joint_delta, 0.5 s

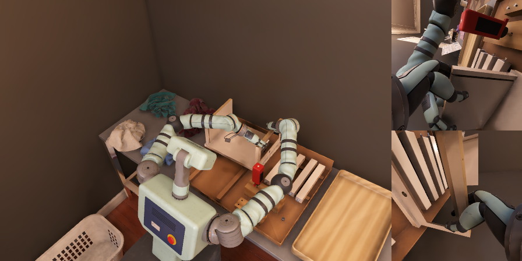R joints 104 37 -49 47 118 -74 -57, 768 -68 207, 57 7 -82, -6 100 4, 34, tips 12 16 105, 17 63 106, 3 63 105. L joints 110 47 -69 89 109 -46 -23, 621 -66 218, 49 -24 -84, 10 97 -22, 34, tips 13 -16 104, 18 -62 105, 3 -62 105. Torso joints 111. Base. Camera -333 -600 1373, 50 52 -69, 65 -75 -9

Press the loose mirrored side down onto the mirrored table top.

R499623518675563438656501t500499500i500500500m500501500 L518631533605587451509501t499500500i499500500m500500500 B500500500
